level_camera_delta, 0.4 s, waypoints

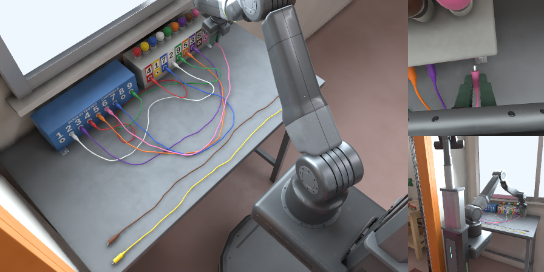R 39 993 1050, -11 99 13, 74 0 68, 10. Base. Camera 1847, 0 84 54, 100 0 0

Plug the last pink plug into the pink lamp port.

R494507504500495500490 B500500500
